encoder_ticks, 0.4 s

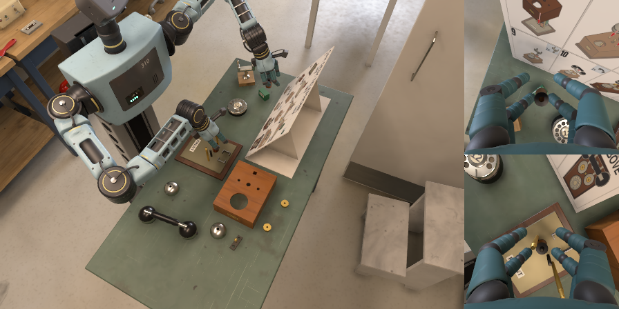R joints 75 19 -86 115 -112 77 -66, 359 81 942, 12 33 -94, 95 -32 1, 42, tips 19 -29 131, 19 29 131, -19 24 130, -19 -24 130. L joints 58 105 -64 135 -107 72 -21, 371 416 974, 29 18 -94, 54 -84 0, 35, tips 19 26 131, 19 -26 131, -19 -18 130, -19 18 130. Torso joints 709. Base. Camera 877 -399 1953, -36 39 -85, 78 62 -5
2897,2262,1070,3353,772,2920,1296,42,19,-29,131,19,29,131,-19,24,130,-19,-24,130,2704,3248,1315,3588,827,2868,1809,35,19,26,131,19,-26,131,-19,-18,130,-19,18,130,709,0,0,2048

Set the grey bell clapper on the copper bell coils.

2964,2310,1163,3329,907,2984,1182,42,19,-30,131,19,29,131,-19,28,131,-19,-28,131,2723,3005,1397,3564,824,2989,1684,35,19,26,131,19,-26,131,-19,-10,127,-19,10,127,709,0,0,2048
